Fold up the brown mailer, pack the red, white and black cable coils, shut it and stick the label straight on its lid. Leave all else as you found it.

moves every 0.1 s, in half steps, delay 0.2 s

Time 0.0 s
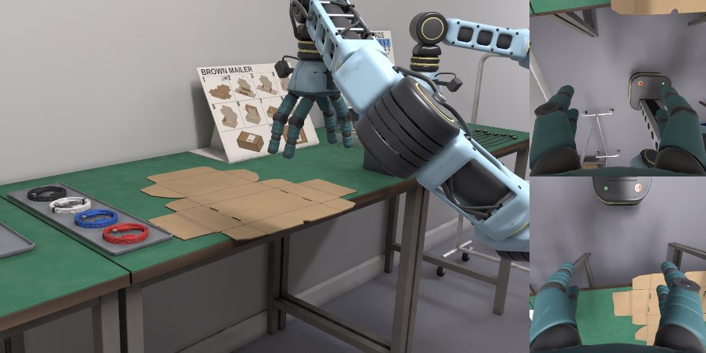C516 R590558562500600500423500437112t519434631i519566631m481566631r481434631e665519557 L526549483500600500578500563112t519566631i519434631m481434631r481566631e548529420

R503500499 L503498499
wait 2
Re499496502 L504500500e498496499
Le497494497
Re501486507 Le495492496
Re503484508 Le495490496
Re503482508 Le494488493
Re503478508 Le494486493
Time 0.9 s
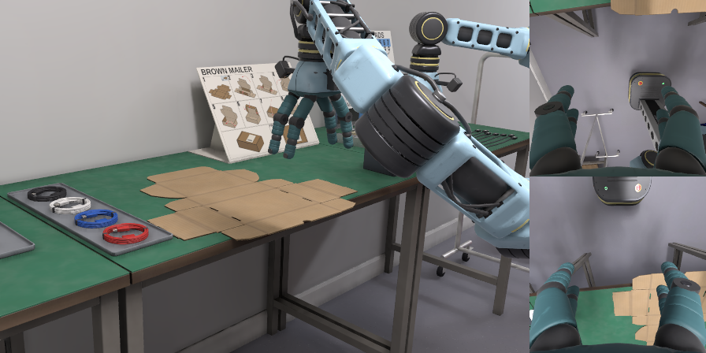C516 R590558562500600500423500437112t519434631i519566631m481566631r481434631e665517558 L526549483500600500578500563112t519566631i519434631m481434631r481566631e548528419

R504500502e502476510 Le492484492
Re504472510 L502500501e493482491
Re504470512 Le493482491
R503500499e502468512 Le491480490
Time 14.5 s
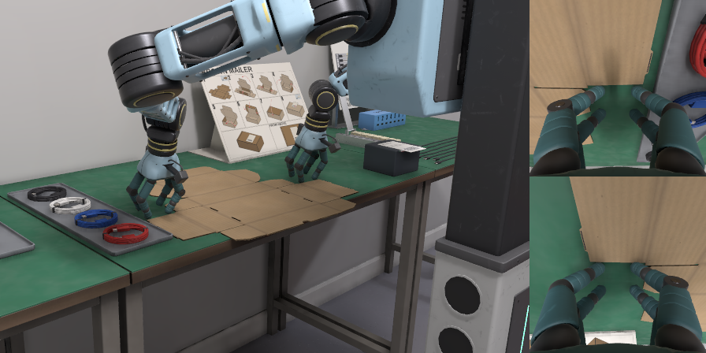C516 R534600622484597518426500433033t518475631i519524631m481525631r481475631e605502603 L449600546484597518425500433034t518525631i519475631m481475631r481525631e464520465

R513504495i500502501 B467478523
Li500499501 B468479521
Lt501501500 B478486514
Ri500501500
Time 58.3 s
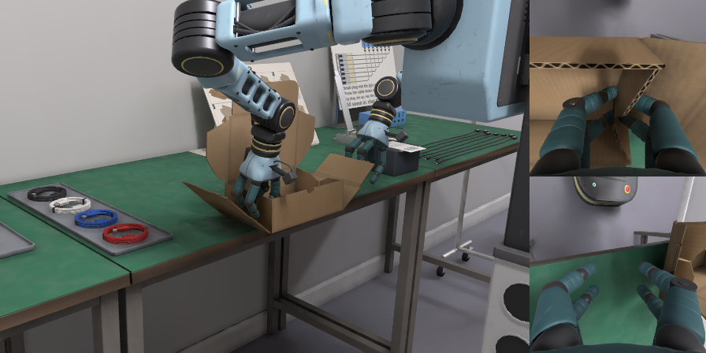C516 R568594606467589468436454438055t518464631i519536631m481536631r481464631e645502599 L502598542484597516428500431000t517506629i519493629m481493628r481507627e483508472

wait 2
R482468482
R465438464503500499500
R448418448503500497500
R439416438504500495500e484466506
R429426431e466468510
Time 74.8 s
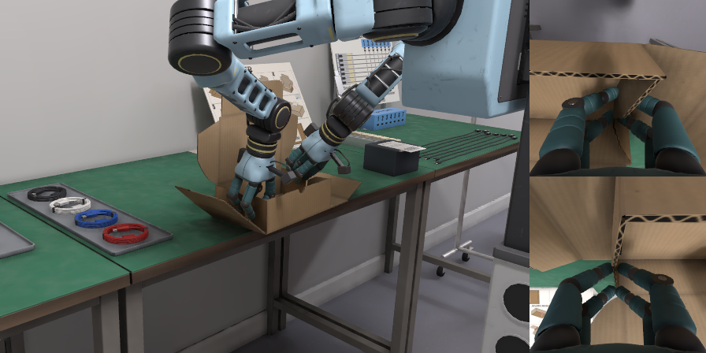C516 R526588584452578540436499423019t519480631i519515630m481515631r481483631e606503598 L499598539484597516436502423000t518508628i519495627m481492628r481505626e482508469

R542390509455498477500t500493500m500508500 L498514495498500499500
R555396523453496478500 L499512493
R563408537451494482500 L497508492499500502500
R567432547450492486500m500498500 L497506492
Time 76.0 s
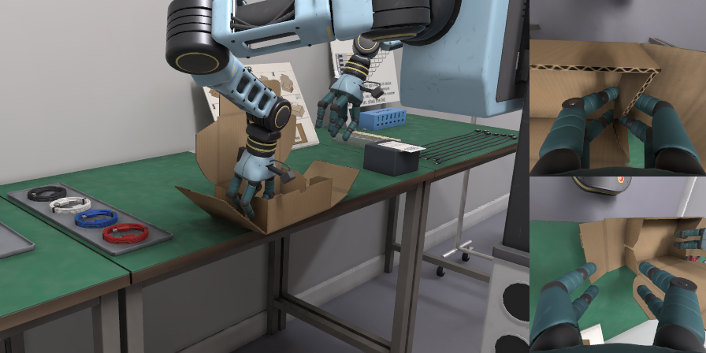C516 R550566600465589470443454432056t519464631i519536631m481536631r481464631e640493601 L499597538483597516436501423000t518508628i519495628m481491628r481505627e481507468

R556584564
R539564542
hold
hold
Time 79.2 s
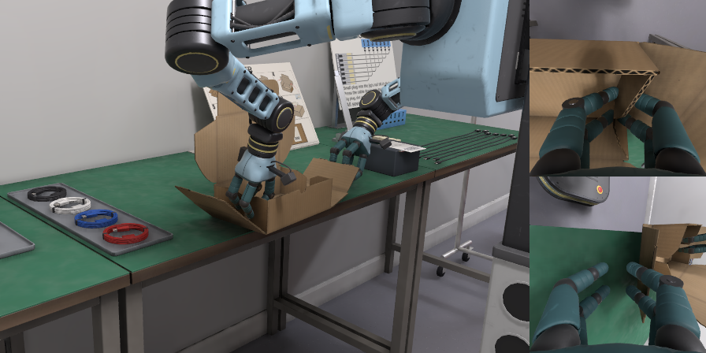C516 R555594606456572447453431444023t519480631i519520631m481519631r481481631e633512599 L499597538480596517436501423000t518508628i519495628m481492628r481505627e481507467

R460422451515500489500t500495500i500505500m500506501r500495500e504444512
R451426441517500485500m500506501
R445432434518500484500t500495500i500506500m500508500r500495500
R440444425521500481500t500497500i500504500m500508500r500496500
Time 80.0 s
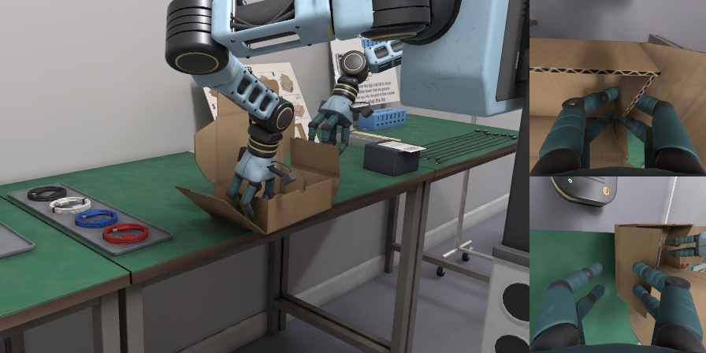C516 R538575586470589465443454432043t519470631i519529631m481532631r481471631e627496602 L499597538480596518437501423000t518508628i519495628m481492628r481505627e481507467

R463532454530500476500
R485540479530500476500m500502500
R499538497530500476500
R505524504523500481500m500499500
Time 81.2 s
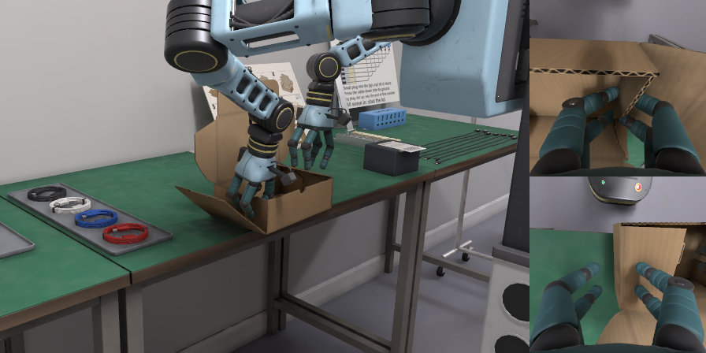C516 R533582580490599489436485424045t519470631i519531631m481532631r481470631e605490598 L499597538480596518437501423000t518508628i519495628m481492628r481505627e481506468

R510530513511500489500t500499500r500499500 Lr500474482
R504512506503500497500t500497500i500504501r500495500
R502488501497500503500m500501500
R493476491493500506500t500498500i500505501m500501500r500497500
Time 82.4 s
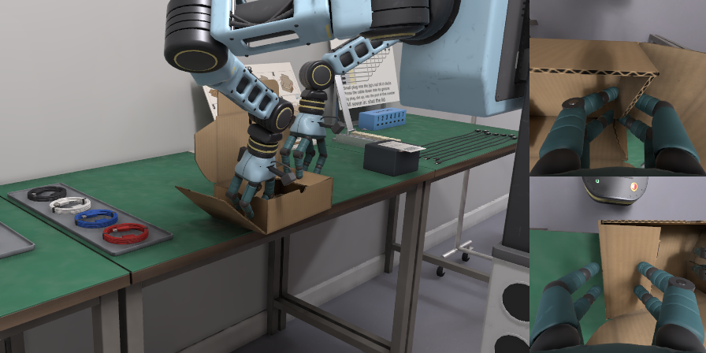C516 R529588575488598486437481425049t519469631i519533632m481531631r481469631e600495596 L499597538480596518437501423000t518508628i519495628m481492628r481505627e481506468

R502542501515500491500t500506499i500490498m500492499r500509498
R503534499519500486500t500502500i500497500m500497500r500506499
R501526498517500485500t500502500m500499500r500506499
R501518498513500490500t500502500i500500501m500498500r500507499
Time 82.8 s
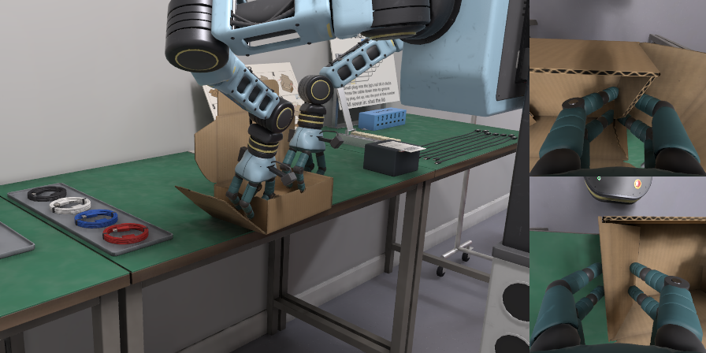C516 R529595576491599491437487424032t519475630i519522629m481522629r481475630e596498594 L499597538480596518437501423000t518508628i519495628m481492628r481505627e481506468

Rt500503499i500497499m500496499
R501506498503500497500t500509499i500490498m500490498r500513498
Rt500508499i500492498m500491498r500511498
Rt500504500i500497500m500496500r500507499
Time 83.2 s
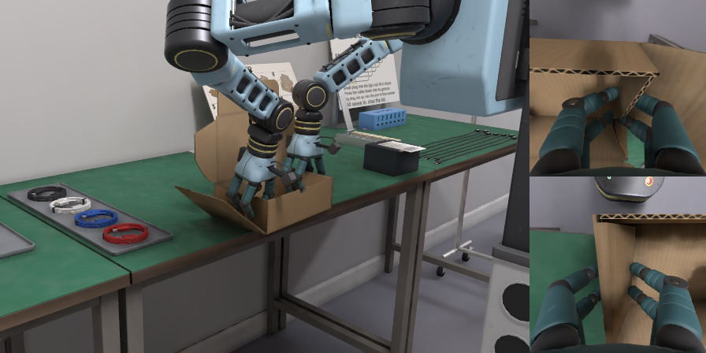C516 R529597576496600496436494423029t519477630i519522630m481521629r481477630e593498592 L499597538480596518437501423000t518508628i519495628m481492628r481505627e481506468

Rt500501500i500502501m500500501r500503500
R498500495t500499500i500504501m500503501r500501500 Lt500484492i501525484
Rt500499500i500505501m500503501r500500501
Rt500499501m500504501
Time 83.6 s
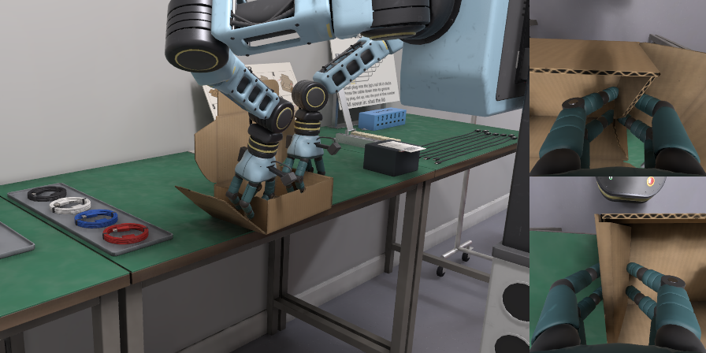C516 R529597576497600496436495423027t519478630i519520630m481519630r481478630e593498592 L499597538480596518437501423000t518508628i519495628m481492628r481505627e481506468

Rt500499500r500500501
Rt500499500i500502500m500502500
Rr500500499
Rm500501500
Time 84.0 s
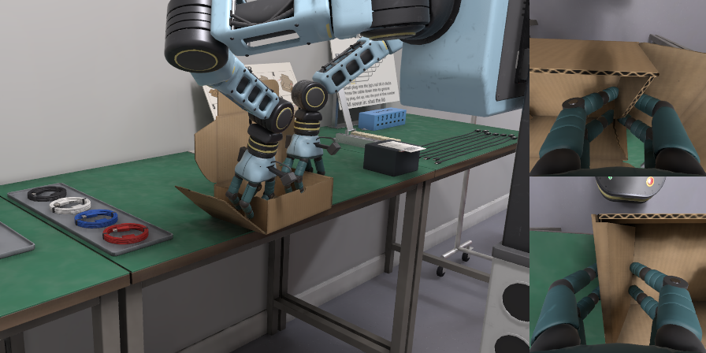C516 R529597576496600496436495423033t519475630i519524630m481524631r481475631e592499592 L499597538480596518437501423000t517508628i519495628m481492628r481505627e481506468

Rr500501499
hold
Rt500502500i500498500m500497500r500504500
R502502501503500499500t500510497i500484495m500484495r500517495
Rt500521493i500469487m500468486r500533486
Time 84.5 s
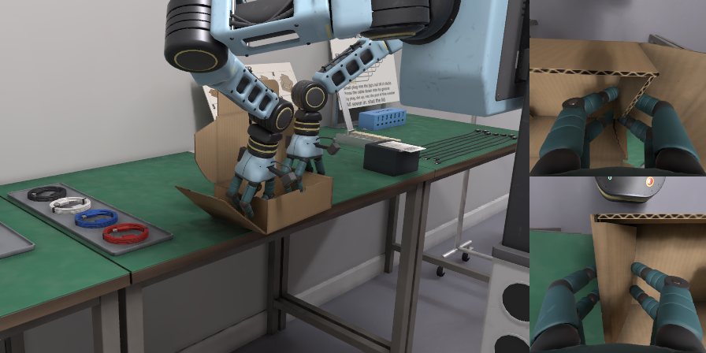C516 R529597576496600496436495423034t519475630i519525630m481525631r481475631e593499592 L499597538480596518437501423000t517508628i519495628m481492628r481505627e481506468

R504502502500500500500t500521492i500470486m500469485r500533485
R503498499496500505500t500521492i500476489m500474488r500533484
R503496499490500509500i500482492m500480491r500530484
R504494500486500512500t500517493i500484493m500483492r500529484
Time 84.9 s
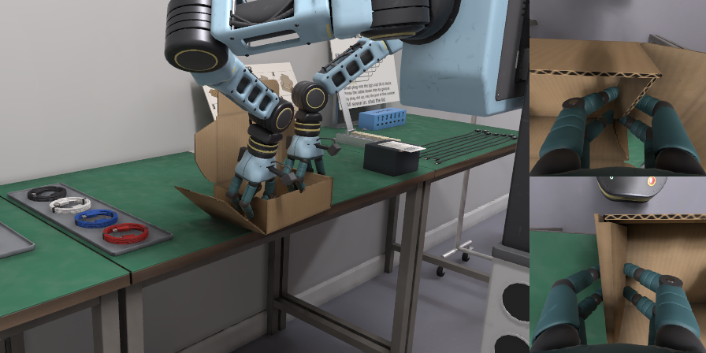C516 R530598577497600497436496423004t519486627i519507625m481507625r481487628e593499592 L498597538480597517437501423000t517508628i519495628m481492628r481505627e481506468

R504496502484500513500t500517493i500482491m500481490r500530483
R504496502484500513500t500517492i500480489m500479488r500530482
R503496503486500512500t500517492i500478487m500476486r500530481
R505496504489500511500t500517491i500476485m500475484r500531480 Li500524484m500529480r500474480
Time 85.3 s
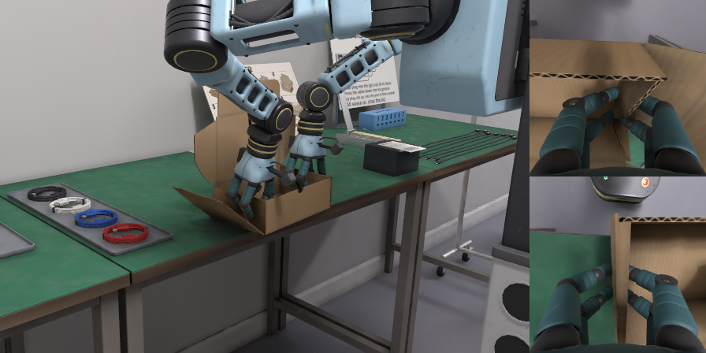C516 R530597577490599489436485424004t519489627i519508627m481508627r481489628e598500595 L498597538480597517437501423000t517508628i519495628m481492629r481505627e481506468

R505496504490500509500t500518491i500474484m500473483r500531479
R505496504492500508500t500518490i500473482m500472481r500532478e517504507
Rt500519490i500472481m500471480r500532477
Ri500471480m500469479r500533477
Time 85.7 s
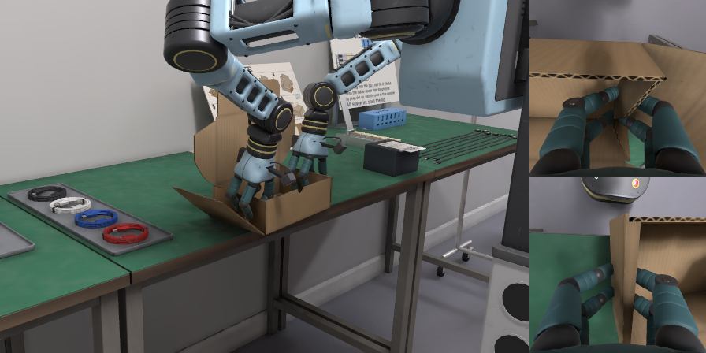C516 R531597578486598484437479425004t519489627i519509627m481509628r481490628e602501596 L498597538481597517437501423000t517508628i519495628m481491629r481505626e481506468

R502500501507500494500t500519489i500470479m500469477r500533476
R503502499518500484500
R501506498530500476500
R501506498536500472500t500518490i500472481m500471479r500531478
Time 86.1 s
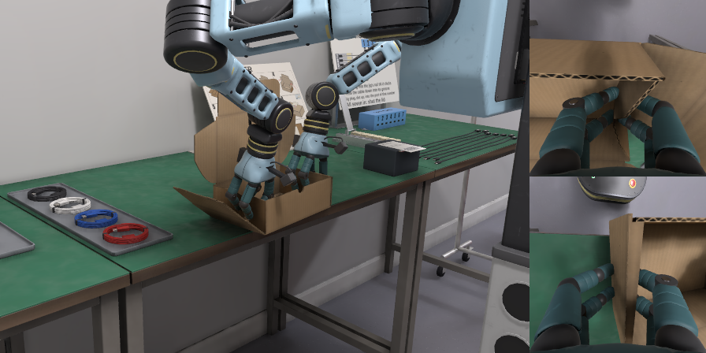C516 R531597578486598484437479425003t519490627i519509627m481509628r481490628e600500596 L499597538481597517437501423000t517508628i519495628m481491629r481504626e481506468

R500504500530500476500t500508496i500486493m500486493r500516492
Rt500499500i500501501m500501501r500499500
R503492503507500494500t500498500i500504501m500504501r500498500
R506478507499500502500t500501499i500501500m500501500r500501499
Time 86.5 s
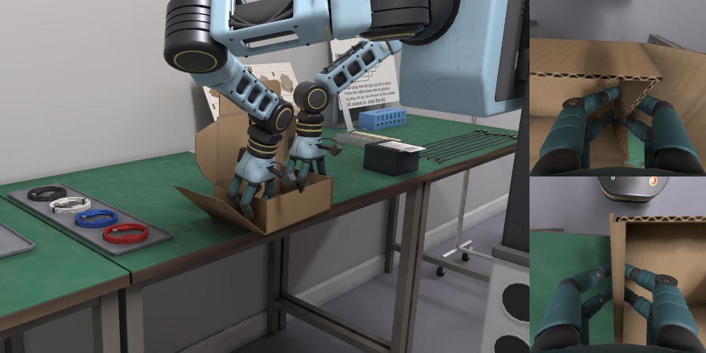C516 R531598578500600501435501424004t519489628i519509627m481509627r481489629e591499591 L499597538480596518437501423000t517508628i519495628m481491629r481504626e481506468

R507460505496500505500t500499500i500502500m500502500r500499499
R507444505t500494501i500506501m500507501r500493501
R506450502t500486503i500515502m500515502r500485502
R504468502t500486503i500518502m500519502r500485503
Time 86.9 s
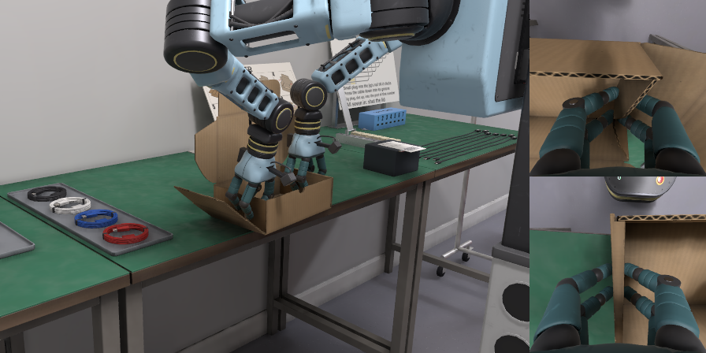C516 R531593579500600501435501424012t519486628i519515629m481515629r481487628e594496593 L499597538481596518437501423000t517508628i519495628m481491628r481504626e481506468

Rt500489503i500514502m500514502r500488502
Rt500494501i500506501m500506501
hold
R501498498t500498500m500499500r500498500
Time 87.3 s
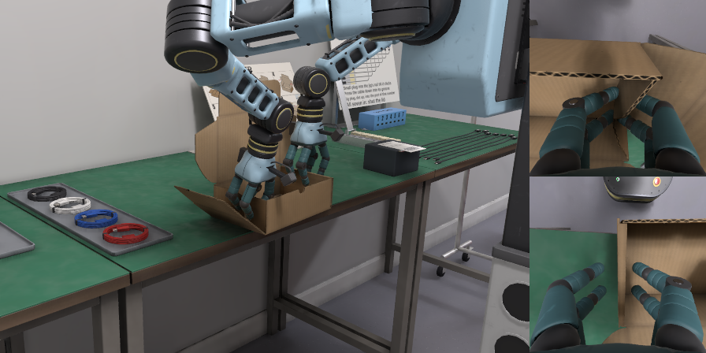C516 R532589579500600501435500424041t519473631i519530631m481531631r481473631e595494594 L499597538480596518437501423000t517508628i519495628m481491628r481504626e481506468

R503490499500498500500
R506468502498494499500
R511450511498492499500
R519444523498490499500 Li500524485r500474482
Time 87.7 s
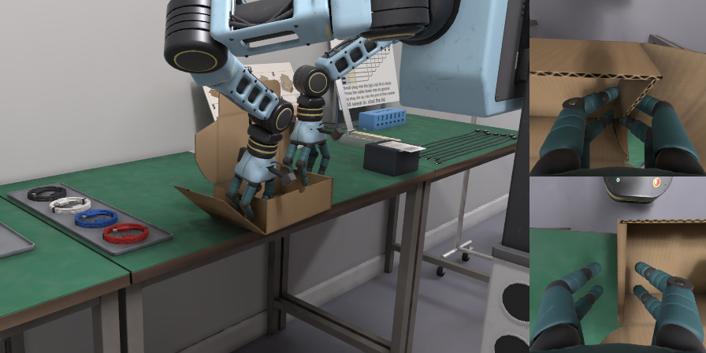C516 R532588579500600500436500423044t519470631i519530631m481531631r481470631e596493594 L499597538480596518437501423000t517508628i519495628m481491629r481504626e481506468

R523454527498490499500
R519478523500492500500
R511500511e506498502
R505518504e494504498
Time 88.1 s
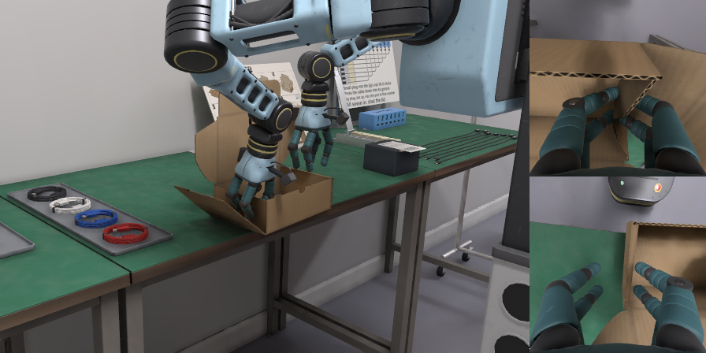C516 R535580583500600500440499420044t519470631i519530631m481530631r481470631e601489597 L499597538480596518437501423000t517508628i519495628m481492628r481504626e481506468

R502526501
R504530502
R504526502
R505524504
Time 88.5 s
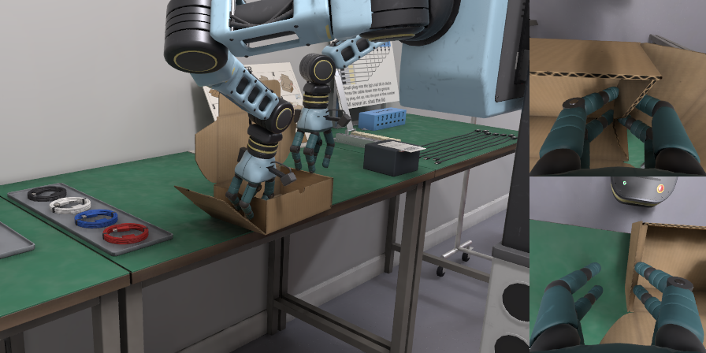C516 R535583583500600499441499419044t519470631i519530630m481530631r481470631e600490596 L499597538480596518437501423000t517508628i519495628m481492628r481504626e481506468

hold
hold
Ri500500502
hold
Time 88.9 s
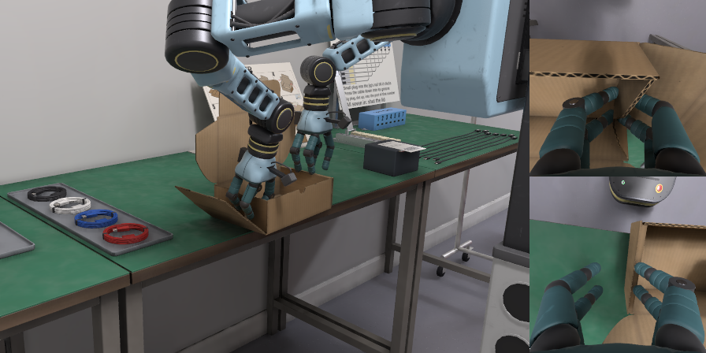C516 R535584583499600498441498419044t519470631i519530630m481530631r481470631e601491597 L499597538480596518437501423000t517508628i519495628m481491628r481504626e481506468

Ri500500503 Lt501485493i500523486m500527483r500476484
R504500502 Lt501493497i500511495m500513494r500489494
R501478498t500502500i500502502m500498500r500502500 Lt500501500i500499500m500499500r500501500
R481470473503504497500t500505500i500501501m500495500r500505500 Lt500503500i500497500m500497500r500503500
R454472440503508499500e450486475 Lt500504500i500496500m500496500r500504500
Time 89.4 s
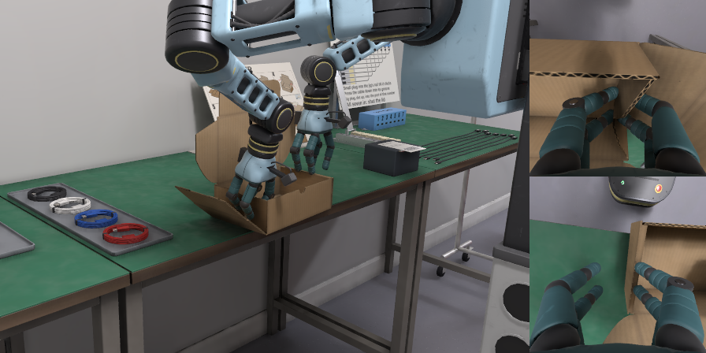C516 R535583584500600499441499419044t519471631i519531632m481530631r481471631e601490597 L499597538480597518437501423000t518509629i519493628m481490629r481506627e481506468

R433488411501510498500t500505500i500500499m500495500r500505500e420500458 Lt500507501i500490501m500493501r500509502
R422506401501510498500t500501500i500497499m500499500r500501500 Lt501507502i500491502r500510504
R433540411499508497500t500509497i500482495m500486496r500514496 L497486497495502491500t501517502i500481502m500484502r500520504
R450576434497504497500t500501500i500495500m500498500r500502500 L493468497487502479500t501520502i500478502m500480502r500522503
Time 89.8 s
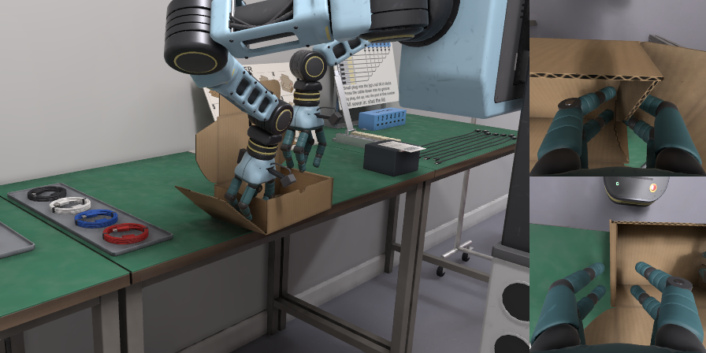C516 R526581573501600499437500422039t519476631i519531631m481526631r481475631e591490592 L498598538480597517437501423014t518516630i519486629m481484630r481513628e481507468

R471596460i500496501 L487438495483502467500m500483501r500518501
R487600479496500498500i500502502m500504502e464568461 L483408489486504460500t500509500m500489500r500511500
R498586490r500497501e479556472 L481390479498504458500
R502568496 L476384470512504460500r500503500
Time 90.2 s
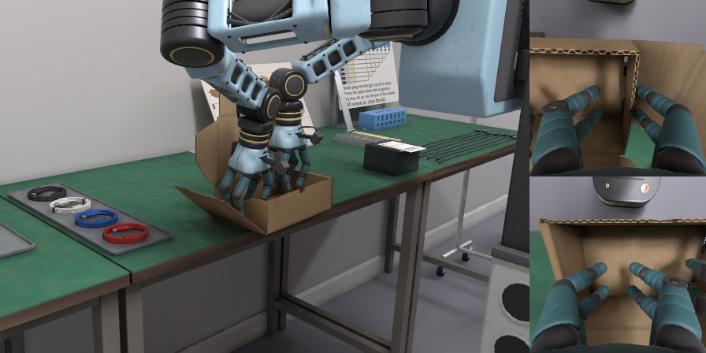C516 R519596564504600497436500423030t519477631i519523631m481523631r481478631e582500584 L496588536497599510436506423054t519535631i519466631m481466631r481534631e480502465

R503544497 L469394459524502462500
R503524499 L462408452532502466500
L449434440535502467500
L435458427536500470500
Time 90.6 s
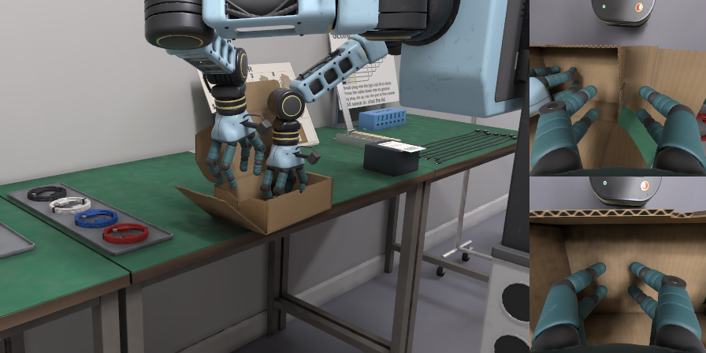C516 R519600564502600498436500423030t519477631i519523631m481522630r481476630e580504582 L493573531515597520438525426056t518536631i519465631m481464631r481536631e477497447

R506520502 L423484414533500473500
Rm500502501 L415506402530500476500
L412526399523500481500
Rm500503502r500502502 L412540399517500485500e527506435
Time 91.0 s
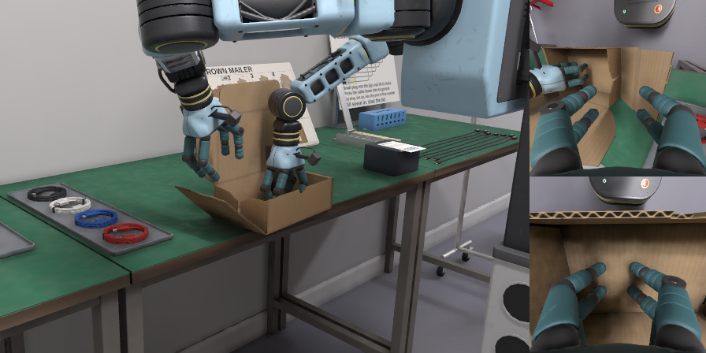C516 R519601564502600498436500423030t519477631i519523631m481522630r481476630e580504582 L480569516532587539444550434056t518536631i519464631m481464631r481536631e481499427

L418556405510500491500e519506460
L428574414e510510482
Rm500504502 L453594446503500499500
L484608482
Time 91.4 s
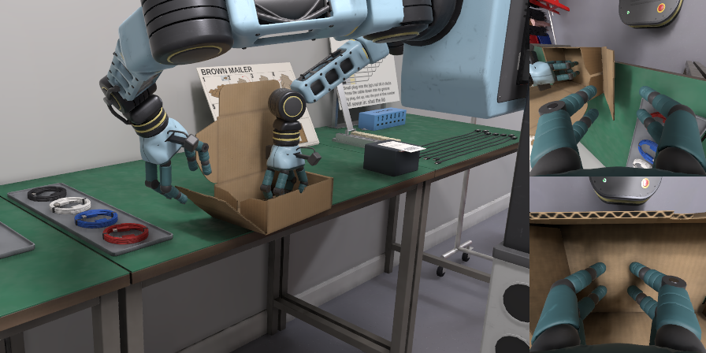C516 R519600564502600499436500423030t519477631i519523631m481522631r481476631e580504582 L468578501537582544447557437056t518536631i519464631m481464631r481536631e484500419

L511590515
Rr500502501 L527556533
Ri500500499m500505502 L527524533
hold
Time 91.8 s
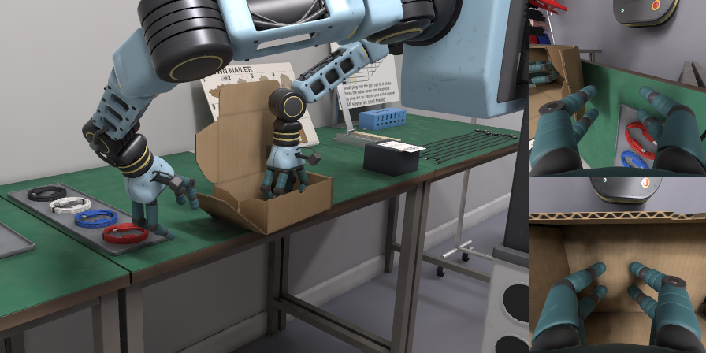C516 R519600564502600499436500423030t519477631i519523631m481522631r481476631e580504582 L468591502537582545447558438056t518536631i519464631m481464631r481536631e483505423

L508502512
Rr500502502
Ri500500501
Rm500505502
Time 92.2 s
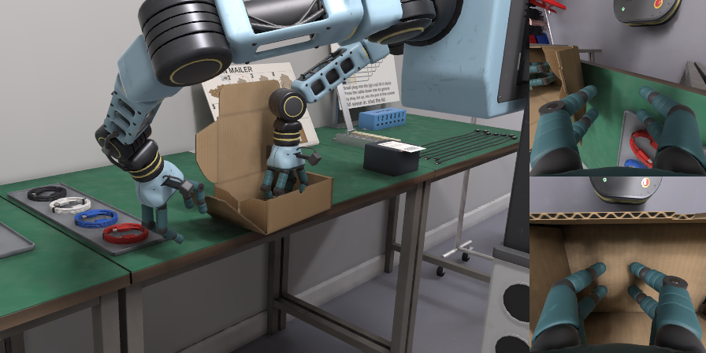C516 R519600564502600499436500423030t519477631i519523630m481522631r481477631e580504582 L470592504536582545447557437056t518536631i519464631m481464631r481536631e483506424

hold
Rm500505502
L498500504
L498502506
hold
Rm500506502
hold
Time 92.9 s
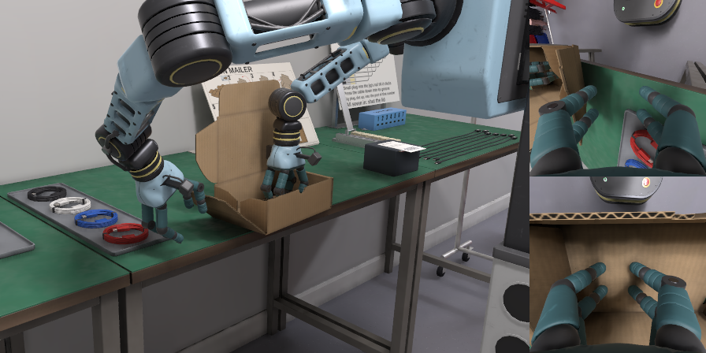C516 R519600564502600499436501423030t519477631i519523631m481523631r481477631e580504582 L470592505536582545447557437056t518536631i519464631m481464631r481536631e482506425

Rr500501501
hold
L500498504
L509482515497500501500
L519464527494500504500
L528450536491500505500
L534442542491500507500
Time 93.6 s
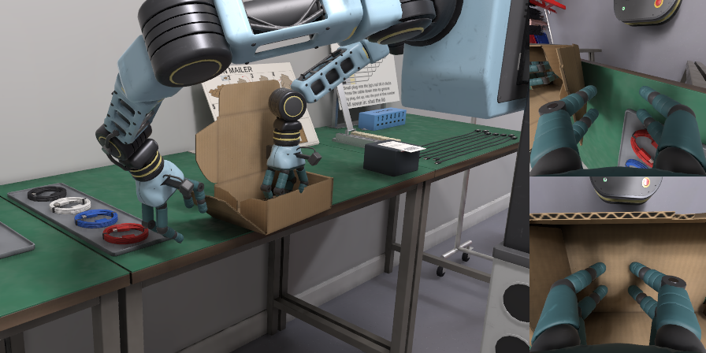C516 R519600564502600499436500423030t519477631i519523631m481522631r481477631e580504582 L471589506536583544447556437056t518536631i519464631m481464631r481536631e482505425

L547434559490500509500e490472520
Rm500507502 L561430577487500510500e484472539
L576438594485500511500e478472562
L581454601484500513500e477476581
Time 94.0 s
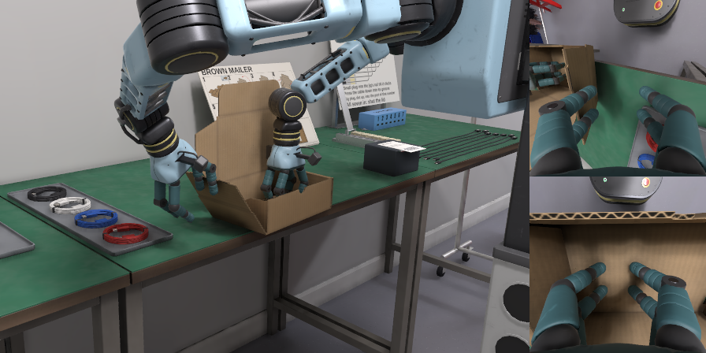C516 R519600564502600499436500423030t519477631i519523631m481522631r481477631e580504581 L478579515532587539444550434056t518536631i519465631m481464631r481536631e481501427

L575476592486500512500i500499500
Rr500501500 L563500578487500510500
L544520555484500513500
L530534536480500518500t500496500i500503500m500504500r500496500
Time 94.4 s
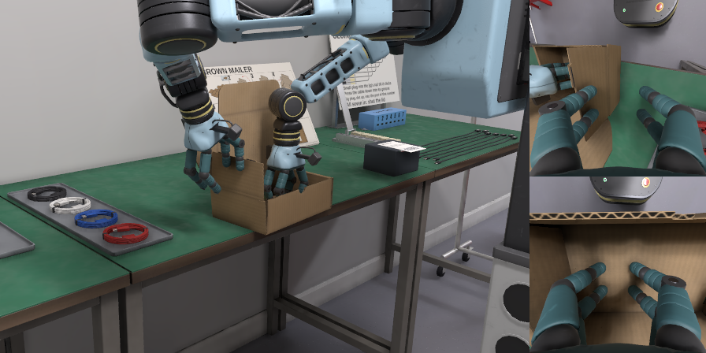C516 R519600564502600499436500423030t519477631i519523631m481523631r481477631e580504582 L489574528526591532442541430056t518536631i519465631m481464631r481536631e478498440

L516538520474500522500i500506500m500506500r500494500
Rm500508503r500501501 L505536509470498524500t500491499i500513498m500513498r500487498
L495536496470498526500t500487498i500520496m500520496r500480496
L488536488473500523500t500484496i500522494m500522494r500477494
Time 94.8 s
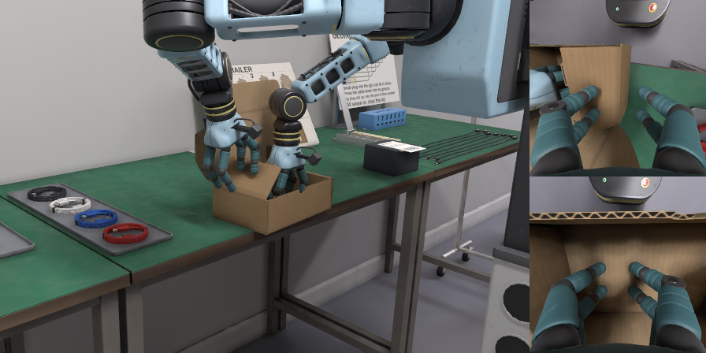C516 R519600564501600499436500423030t519477631i519523631m481522631r481477631e580504582 L493579533516597519438525425045t518532631i519471631m481470631r481530631e477498452

L488536486480500518500t500503501i500492502m500493502r500505501
L490528492i500482504m500483504
L497502497499500502500t500511503i500476505m500480505r500516504
Rm500509503 L503482503506500496500t500503501i500477504m500482504r500507502
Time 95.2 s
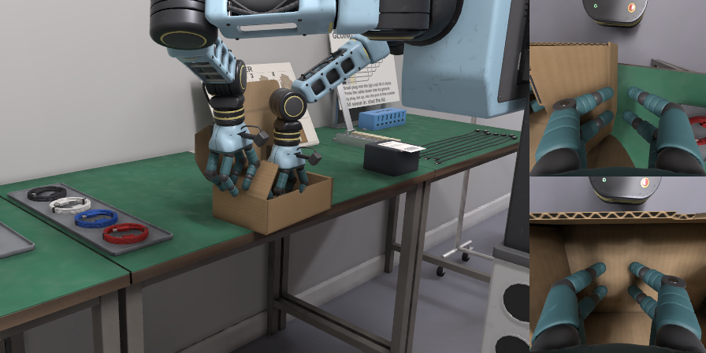C516 R519600564501600498436499423030t519477631i519523631m481522631r481477631e580504582 L491584531506600508437510423022t518523630i519485627m481485628r481518629e478498458

Rr500501501 L519472523510500491500t500503500i500475503m500480503r500505501
Rr500502501 L532472542510502491500i500475502m500479502r500503500e501490513
Rm500511503 L538496548508502490500i500475501m500480501
L534524544507500494500t500500499
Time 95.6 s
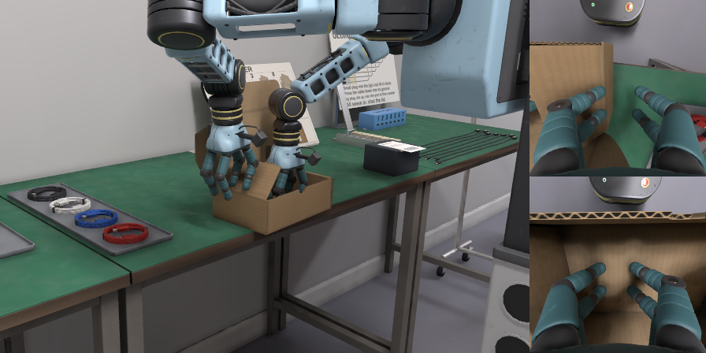C516 R519600564501600499436500423030t519477631i519523631m481521631r481476631e580504582 L492581531508599511437513423042t518531631i519473631m481472631r481530631e478497457

Rr500502501 L521548528507500494500t500499500i500490500m500501500
Rm500510502 L511560515507500494500i500496499m500502499r500499500
L502562505i500509500m500510500
Rr500500501 L499556502500500500500t500496500m500511500r500496500
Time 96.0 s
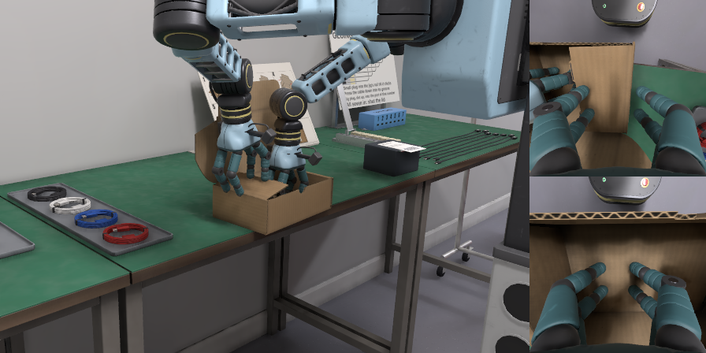C516 R519600564501600498436499423030t519477631i519523631m481523631r481478631e580504582 L497586538512598515437519425063t518531631i519452631m481460631r481532631e479501461

L498548499492500508500i500512500m500512500
L498540499484500513500t500500499i500512500m500503500r500499500
L498532499483500515500t500501500i500512500m500498500
Rr500499501 L498524499484500513500t500497499i500502499m500503499r500496499
